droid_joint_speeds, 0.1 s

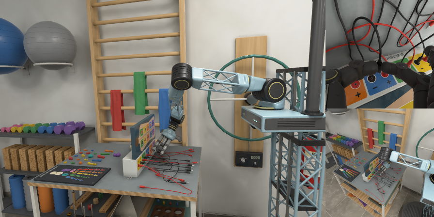R joints -14 76 -52 110 -63 -76 -6, 712 -167 879, 46 36 -81, 2 91 42, 4, tips 0 -15 158, 30 93 177, 0 12 161, -30 93 177. Torso joints 666. Camera 542 1211 1394, 10 -98 -15, -99 -10 -4

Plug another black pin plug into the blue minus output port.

[0.06, 0.07, 0.05, -0.18, 0.01, 0.07, 0.07, 1.00, 0.000, 0.020, -0.010, 0.000, 0.018, 0.001, 0.000, -0.020, -0.020, 0.000, 0.017, -0.002, 0.000]
